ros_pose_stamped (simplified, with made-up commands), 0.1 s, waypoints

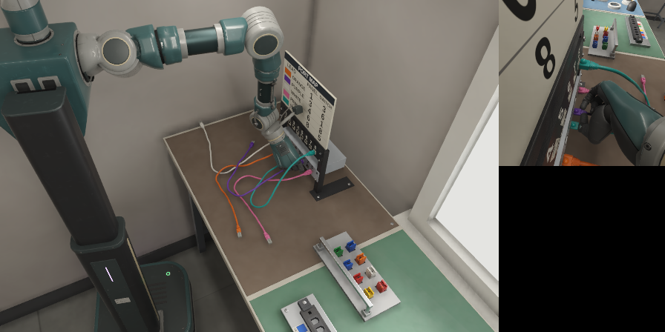R 84 -642 893, 25 -45 -86, -97 -14 -21, 0, tips 11 36 106, 18 56 109, 7 45 62, -10 43 56, -22 41 51. Base. Camera -835 -306 1908, 67 -12 -73, -18 -98 0
pose: {position: {x: 0.0837, y: -0.6421, z: 0.8928}, orientation: {x: 0.710, y: -0.652, z: 0.252, w: 0.084}}
gripper: {position: 0.0000}
thumb: {thumb_x: 0.0108, thumb_y: 0.0363, thumb_z: 0.1061}
index: {index_x: 0.0184, index_y: 0.0559, index_z: 0.1093}
middle: {middle_x: 0.0067, middle_y: 0.0447, middle_z: 0.0625}
ring: {ring_x: -0.0099, ring_y: 0.0434, ring_z: 0.0559}
little: {little_x: -0.0216, little_y: 0.0414, little_z: 0.0513}
base: {forward: 0.0000, left: 0.0000, turn_left: 0.000}

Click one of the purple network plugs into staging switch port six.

pose: {position: {x: 0.0906, y: -0.6578, z: 0.8904}, orientation: {x: 0.714, y: -0.647, z: 0.253, w: 0.086}}
thumb: {thumb_x: 0.0205, thumb_y: 0.0591, thumb_z: 0.0921}
index: {index_x: 0.0234, index_y: 0.0331, index_z: 0.0923}
middle: {middle_x: 0.0067, middle_y: 0.0447, middle_z: 0.0626}
ring: {ring_x: -0.0100, ring_y: 0.0430, ring_z: 0.0564}
little: {little_x: -0.0218, little_y: 0.0414, little_z: 0.0512}
base: {forward: -0.0001, left: 0.0000, turn_left: 0.000}
